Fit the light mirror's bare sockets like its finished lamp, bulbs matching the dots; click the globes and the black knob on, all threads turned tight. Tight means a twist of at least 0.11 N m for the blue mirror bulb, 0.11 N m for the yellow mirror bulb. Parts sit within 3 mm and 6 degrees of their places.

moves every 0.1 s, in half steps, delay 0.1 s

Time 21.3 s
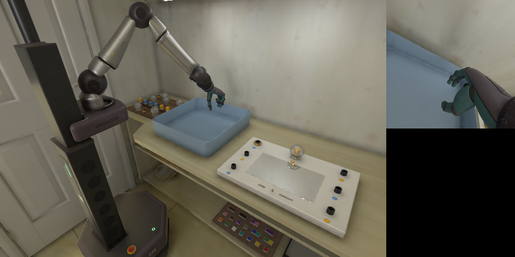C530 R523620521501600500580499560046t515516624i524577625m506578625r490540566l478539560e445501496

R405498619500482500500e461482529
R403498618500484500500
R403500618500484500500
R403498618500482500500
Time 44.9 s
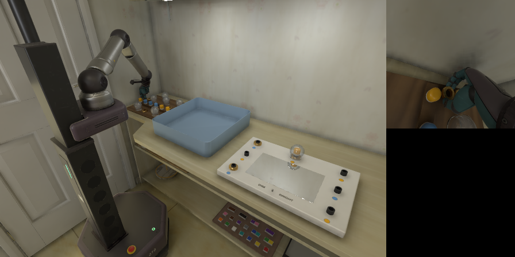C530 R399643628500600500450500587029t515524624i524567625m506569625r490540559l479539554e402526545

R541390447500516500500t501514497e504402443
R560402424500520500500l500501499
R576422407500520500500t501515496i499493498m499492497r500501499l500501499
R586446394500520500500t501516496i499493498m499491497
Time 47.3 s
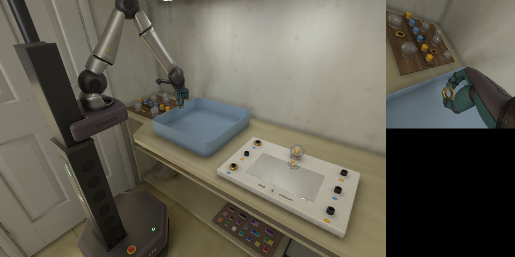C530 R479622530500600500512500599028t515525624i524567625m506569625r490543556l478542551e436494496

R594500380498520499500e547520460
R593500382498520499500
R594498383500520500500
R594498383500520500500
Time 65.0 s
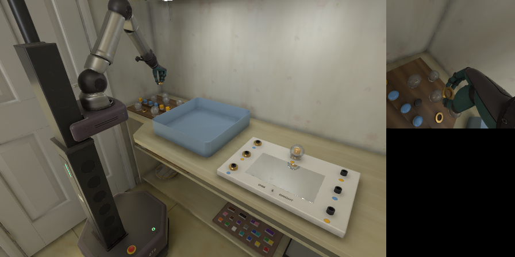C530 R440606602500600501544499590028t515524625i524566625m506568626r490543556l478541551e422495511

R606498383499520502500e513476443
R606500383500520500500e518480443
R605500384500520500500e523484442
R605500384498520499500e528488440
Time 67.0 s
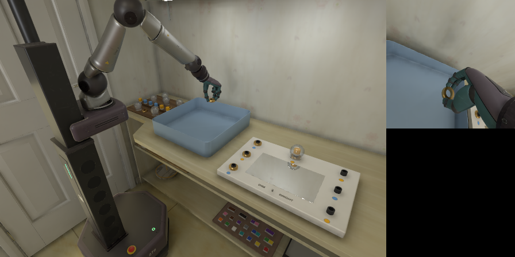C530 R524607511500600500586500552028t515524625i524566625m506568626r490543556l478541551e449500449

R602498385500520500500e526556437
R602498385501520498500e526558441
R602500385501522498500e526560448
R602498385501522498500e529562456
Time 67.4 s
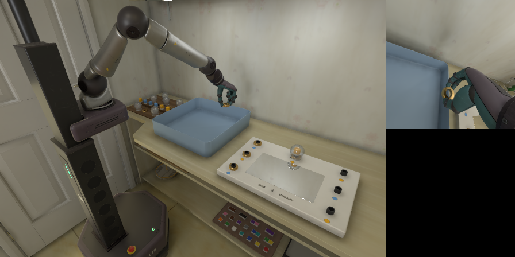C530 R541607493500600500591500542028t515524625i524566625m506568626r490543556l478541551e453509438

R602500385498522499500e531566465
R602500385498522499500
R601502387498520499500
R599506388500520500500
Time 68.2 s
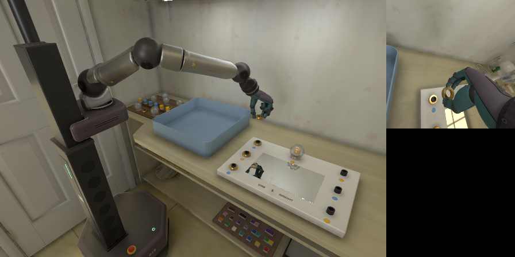C530 R573609458500600501598500521028t515524625i524566625m506568626r490543556l478541551e464532430

hold
R503504495
hold
Rt500517495m501490496l500501500
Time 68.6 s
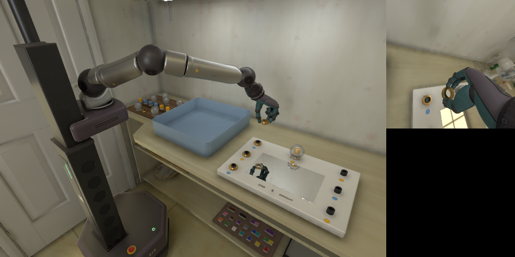C530 R577612454500600500598500519028t515524625i524566625m506568626r490543556l478541551e466537431

hold
hold
hold
R496496500
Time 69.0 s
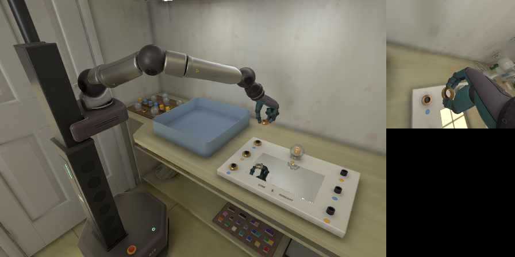C530 R577612454500600500598499519028t515524624i524566625m507568625r490543556l478542551e466537431

R495496502
R495496502
hold
hold
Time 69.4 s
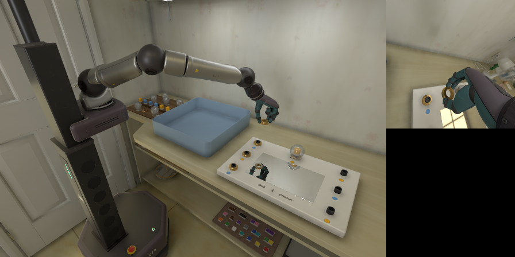C530 R576612454501600500598499519028t515524624i524566625m507568625r490543556l478542551e465536431

hold
B500498500
B500491500
B500481500
B500471500
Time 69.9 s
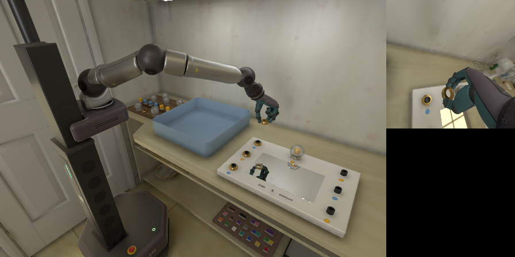C530 R577611453501600500598499519028t515524624i524566625m507568625r490543556l478542551e467536430

Rt502518496 B499461500
B499453499
B500447499
B500442500
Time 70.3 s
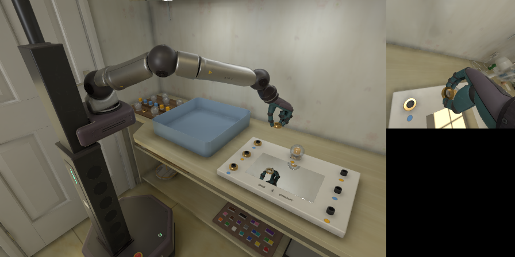C530 R592612440501600500598499519028t515524624i524566625m507568625r490543556l478542551e483536415

B500439500
B500438499
B500438499
B499440500
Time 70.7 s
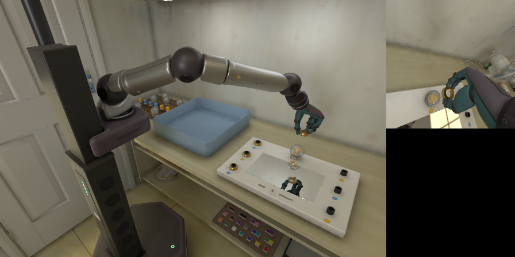C530 R613612422500600500598500519028t515524624i524566625m507568625r490543556l478542551e504536397

B499444500
R496496500500500500500 B500450499
B500457499
B500466500
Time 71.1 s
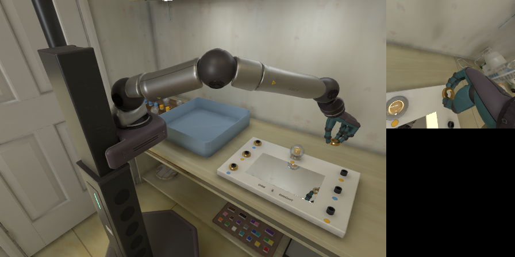C530 R629612408500600500598500518027t516524624i524565625m507568625r490543556l478542551e518536385

B500475500
B500485500
hold
hold
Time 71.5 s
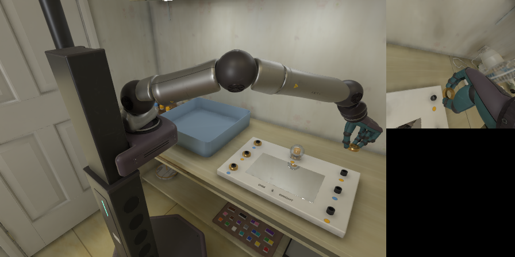C530 R638612400500600500598500518027t516525624i524564625m507569626r490543556l478542551e527536377

hold
hold
hold
hold
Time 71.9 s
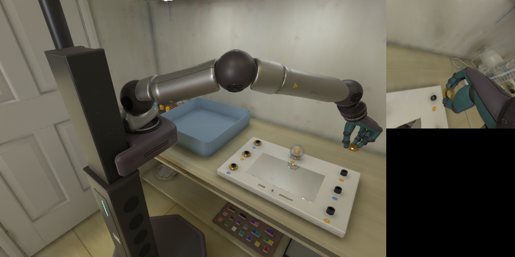C530 R638612400500600500598500518027t516525624i524564625m507569626r490543556l478542551e527536378

hold
R499524502
R503552504
R504592505i499496498m499489496
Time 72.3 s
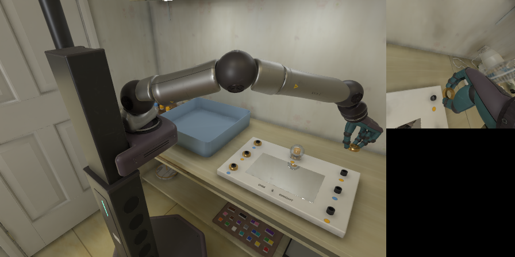C530 R638612400500600500598500518027t516525624i524564625m507569626r490543556l478542551e527536378

R507616504
R504614502
R501596503
R499560502
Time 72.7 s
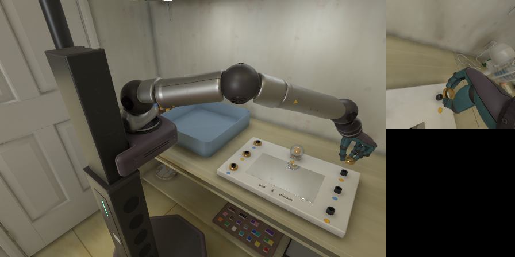C530 R639629401500600500598500518027t516525624i523564624m507569626r490543556l478542551e531546379

hold
hold
hold
hold
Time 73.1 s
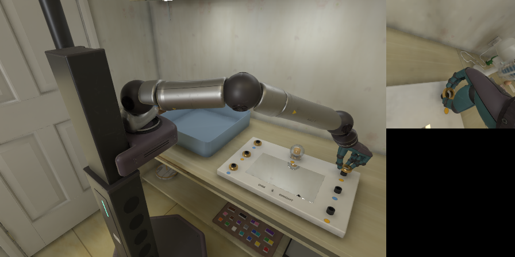C530 R639636401500600500598500518027t516525624i523564624m507569626r490543556l478542551e532551380

hold
R496504500
R496512500
R496516500
R497516501t499517495i499496500
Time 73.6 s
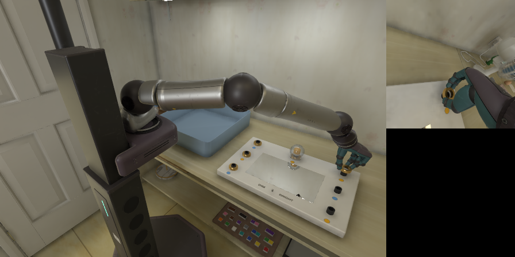C530 R639638401500600500598500518027t516525624i523564624m507569626r490543556l478542551e532551380

R497510501
hold
R498500499
hold
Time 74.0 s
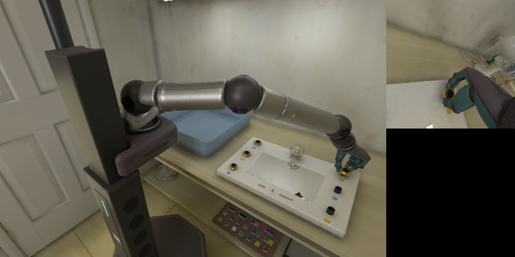C530 R639640401500600500598500518027t515525624i523564625m507569626r490543556l478542551e532552380

hold
hold
R497508501
R497518501
R497518501
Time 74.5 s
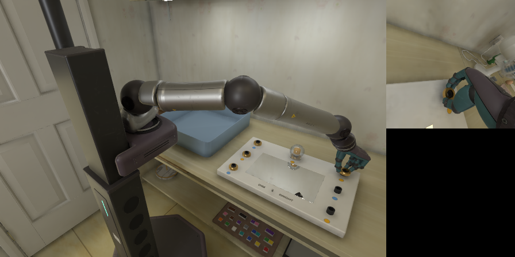C530 R639640401500600500598500518027t515525624i523564625m507569626r490543556l478542551e532553380

hold
hold
hold
Rt500513497i500497499m499491497
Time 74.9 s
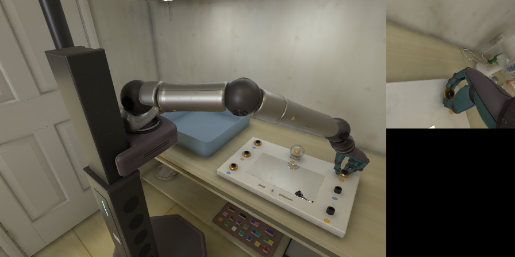C530 R639642401500600500598500518027t515525624i523564625m507569626r490543556l478542551e533554380

R498498499499498502500t500504499i500499500m500497499
Rt500499500i500501500m500501500
R498492499500500500500t500497500i500503500m500503500
R496474500t500495500i500505500m500505500e496488491
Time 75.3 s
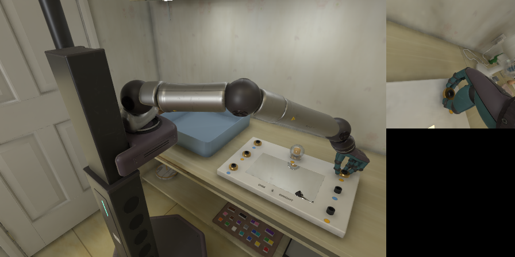C530 R639642401500600500598500519031t516523624i523566625m506571626r490543556l478542551e533555381

R494448503500500500500t500491500i500512500m500509500r500498504l501498503
R479418518500490500500t500494500i500510500m500506500r500499504l500499503
R460400535500478500500t500498500i500506500m500502500r500498507l500499504
R436404558500470500500l500499502
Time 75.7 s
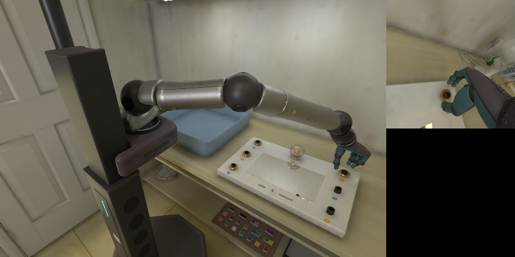C530 R637632403500600500597500523047t515516624i523577625m506578626r490541560l478541554e530547378

R416420577500466500500r500500503l500500502
R403444593500464500500r500500502l501499504
R395464600500464500500r500500502l501499503e465436481
R392480605502464501500r500500502l501499503e469448485
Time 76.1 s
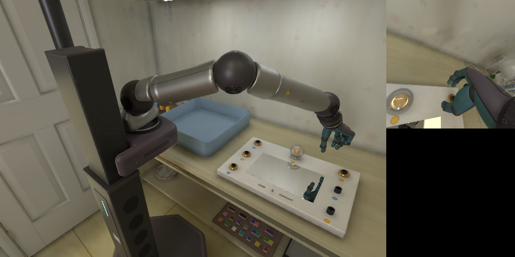C530 R626622415500600500592500539046t515516624i523577625m506577626r490541564l479540558e526536375

R390490604502464501500e475458491
R389496606502464501500r500500501e480462498
R389498606500464500500e485466503
R389498606500464500500
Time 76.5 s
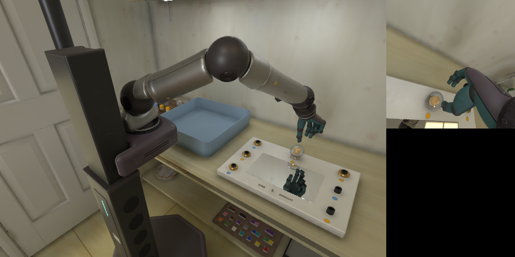C530 R609621432500600500583500556046t515516624i523577625m506577626r490540566l479539560e521528373

R389498606500464500500
R389498606501464503500
R389498606501464503500
R389498606500464500500
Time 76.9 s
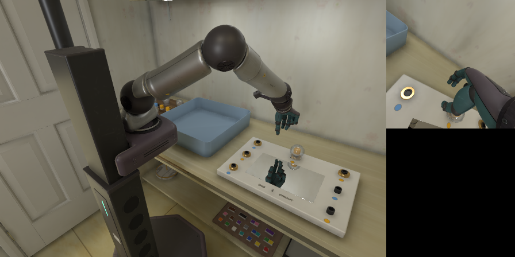C530 R592621449500600500570500571046t515516624i523577625m506577626r490540566l479539560e519522376

R389498606500464500500e503482531
R387498605500464500500
R389498606502464501500
R389498606502464501500
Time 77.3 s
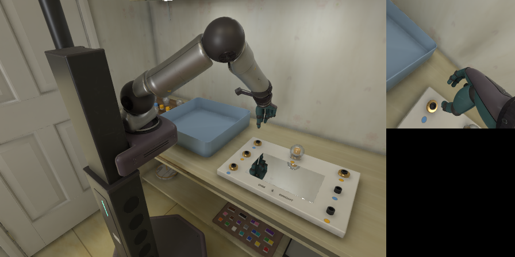C530 R574621466500600500554500584046t515516624i523577625m506577626r490540566l479539560e520518381

R389500606500464500500
R390500604500464500500
R390498604500464500500
R390498604500464500500e519498565
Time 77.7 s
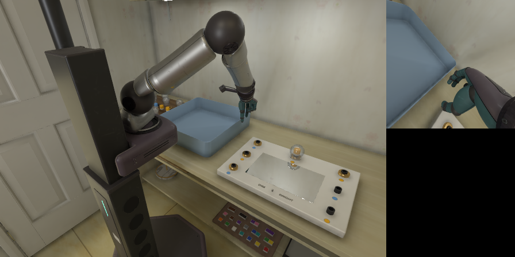C530 R557621483500600500537500593046t515516624i523577625m506577626r490540566l479539560e521515390

R390498604500464500500e519502570
R389498606502464501500e518506574
R390500604502464501500e516508579
R389498606502464501500e514512586
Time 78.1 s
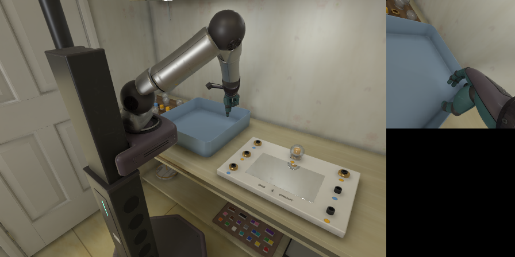C530 R538621502500600500515500599046t515516624i523577625m506577626r490540566l479539560e525515405

R390498604500464500500e513516587
R390498604500464500500
R390498604500464500500
R390498604500464500500
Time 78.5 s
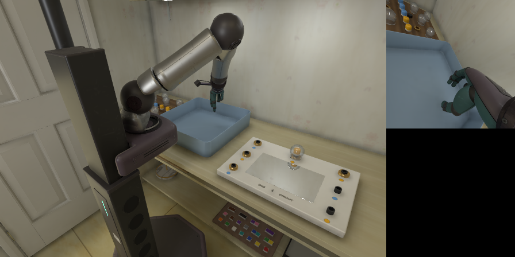C530 R521621519500600500495500600046t515516624i523577625m506577626r490540566l479539560e527518419

R390498604500464500500
R390498604502464501500
R388498603502464501500e502552599
R390498604502464501500e499560602
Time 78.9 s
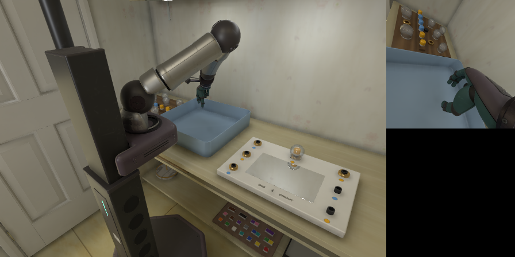C530 R506621534500600500478500597046t515516624i523577625m506577626r490540566l479539560e527522431

R390498604500464500500e490562604
R390500604500464500500e482564607
R390500604500466500500e474568609
R391498602502466501500
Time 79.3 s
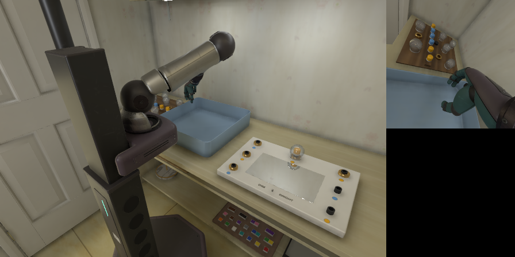C530 R489621551500600499458501591046t515516624i523577625m506577626r490540566l479539560e526531448

R391500602502464501500
R391502602502464501500
R391510602500464500500
R395522600501464498500
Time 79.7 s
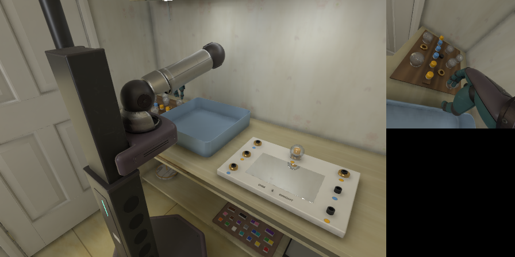C530 R471621568500600499441500581046t515516624i523577625m506577626r490540566l479539560e520542465

R398538594503464499500e407592606
R411562583502466501500
R427582567502468501500
R452588542500474500500
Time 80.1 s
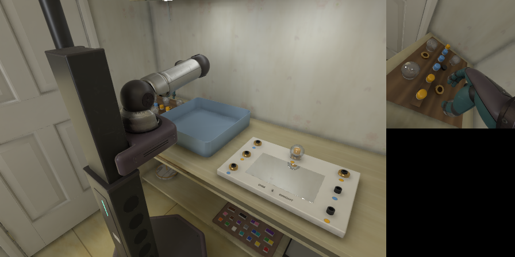C530 R456628583500600499427500568046t515516624i523577625m506577626r490540566l479539560e506556483

R472578521500482500500
R489552508
R497526501
hold
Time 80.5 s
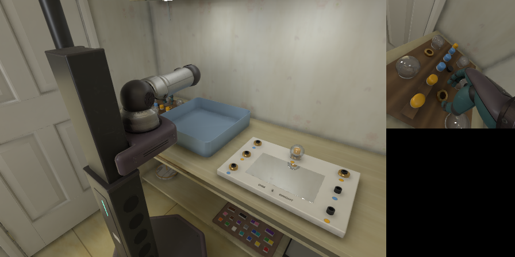C530 R451639588500600499420500560046t515516624i523577625m506577626r490540566l479539560e496568490

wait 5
R502496496
hold
hold
R502498496
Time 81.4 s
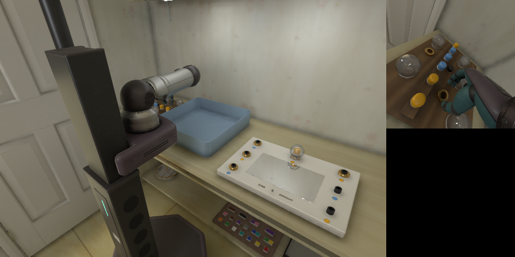C530 R451640588500600499420500560046t515516624i523577625m506577626r490540566l479539560e495568490

hold
hold
R499518497
R499536497503500499500
R499546497
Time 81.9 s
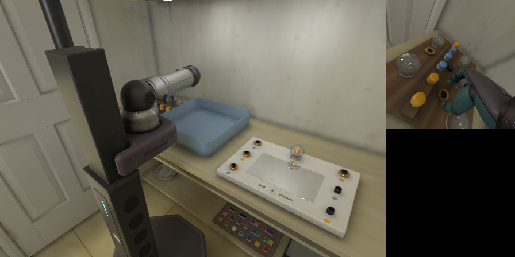C530 R451642588500600499420500560046t515516624i523577625m506577626r490540566l479539560e495570490

R501542498
R502528496
hold
hold
